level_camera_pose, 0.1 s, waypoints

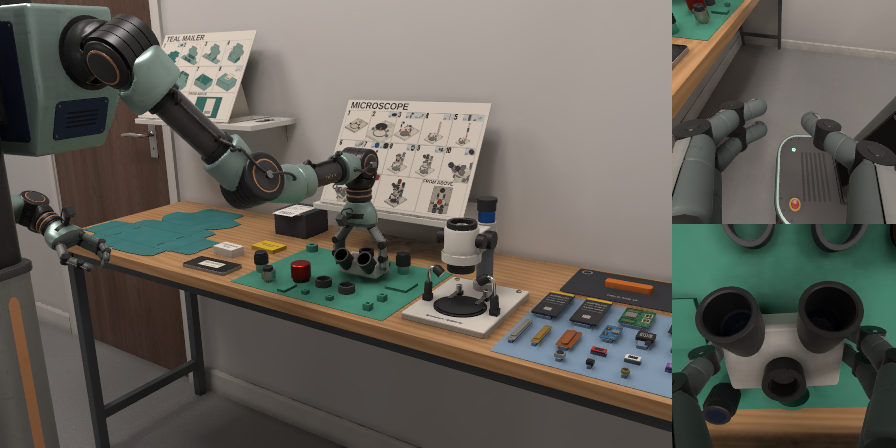R 43 489 1423, 0 100 0, -83 0 56, 97, tips 0 -59 146, 12 56 147, -12 56 147. L -576 466 1394, 77 47 -44, -49 0 -87, 30, tips 0 24 145, 12 -23 146, -12 -23 146. Base. Camera 532, -1 27 96, 100 3 0
R511622606500600500417500556097t500500500i500500500m500500500 L356616598577547456451500413030t500500500i500500500m500500500 B500500500

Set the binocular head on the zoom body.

R511622606500600500417500556082t500545494i500464497m500465497 L356616598577546456451500413030m500499501
